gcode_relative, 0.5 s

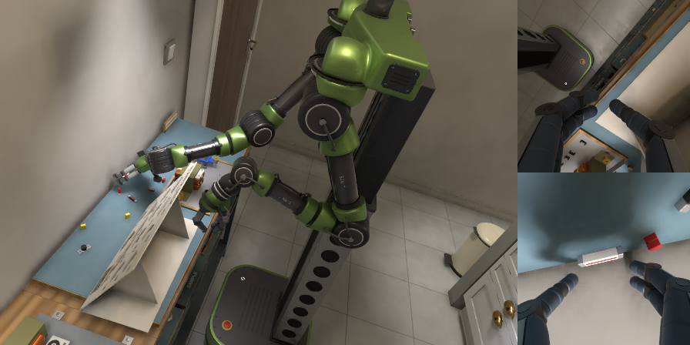R 682 70 60, 74 6 -67, 2 99 11, 67, tips 0 -43 145, 12 41 147, -12 42 147. L 290 264 140, 0 -1 -100, 82 57 0, 14, tips 0 16 145, 12 -15 146, -12 -15 147. Base. Camera 132 1035 1021, 6 -78 -62, -95 -24 21

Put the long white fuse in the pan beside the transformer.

T1 G91 G1 X1.5 Y-0.1 Z-15.3 A0.1 B-0.4 C-0.5 S67.9
T2 G91 G1 X0.0 Y0.0 Z0.0 A0.0 B0.0 C0.0 S14.4
